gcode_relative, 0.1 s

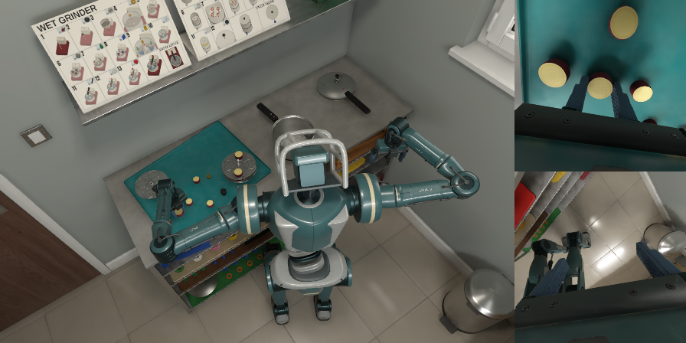R 275 -367 194, 0 0 -100, 0 -100 0, 110. L 220 546 24, -1 0 -100, 67 -74 0, 37. Base. Camera -614 140 1498, 57 2 -82, -7 -100 -7

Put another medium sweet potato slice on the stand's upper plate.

T2 G91 G1 X2.5 Y-3.1 Z9.4 A0.0 B0.0 C0.0 S35.3
